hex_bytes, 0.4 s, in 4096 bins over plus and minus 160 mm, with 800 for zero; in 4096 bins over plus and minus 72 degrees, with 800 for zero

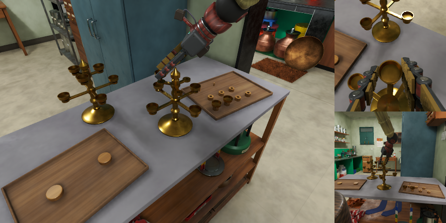R -21 316 608, -66 73 18, 26 0 96, 39. Camera 1348, -1 63 78, 100 2 0

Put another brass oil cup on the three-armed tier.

77D80B87C800800800FF3
